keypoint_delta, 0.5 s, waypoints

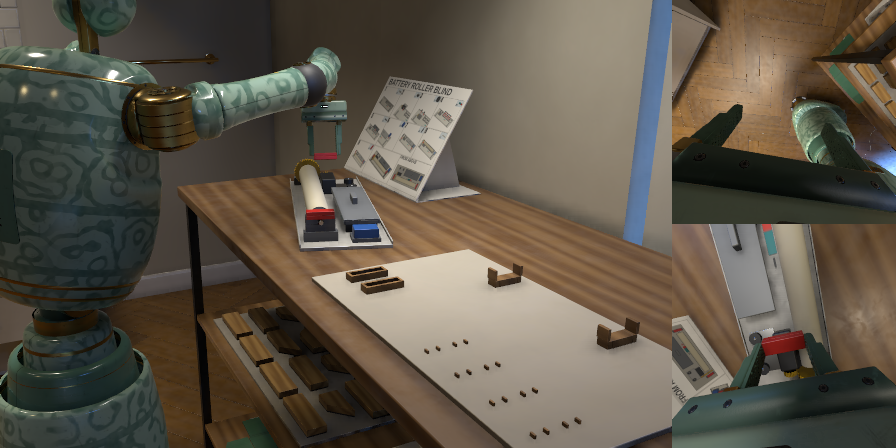R -30 325 1660, 3 97 -26, -100 0 -10, 55. L -661 314 1794, 0 100 0, 81 0 -59, 110. Base. Camera 442, 0 30 95, 100 1 0

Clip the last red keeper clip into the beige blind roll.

R500500500489500499511500502 L500500500 B540576499
